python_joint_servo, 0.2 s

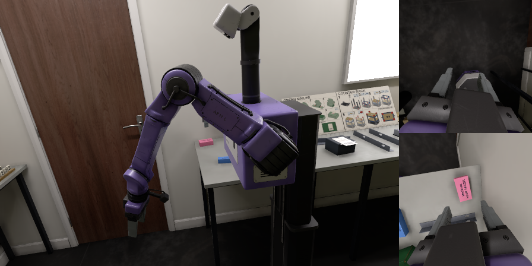R joints 127 127 78 76 -82 -116 -16, 146 -802 173, 1 -16 -99, 5 -99 16, 71. L joints 138 -12 15 108 -6 -18 19, 500 100 124, 22 -5 -97, -25 -97 0, 61. Torso joints 821. Base. Camera 287 783 695, -5 -94 -35, -99 9 -10
right.servo_j([2.225, 2.208, 1.356, 1.328, -1.436, -2.031, -0.278])
right.gripper.move(0.071)
left.servo_j([2.405, -0.204, 0.265, 1.882, -0.104, -0.320, 0.325])
left.gripper.move(0.061)
torso.move(0.821)
base.move(0.000, 0.000, 0.000)

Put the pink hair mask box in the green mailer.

right.servo_j([2.284, 2.243, 1.231, 1.288, -1.550, -1.860, -0.391])
left.servo_j([2.404, -0.204, 0.265, 1.882, -0.104, -0.320, 0.325])
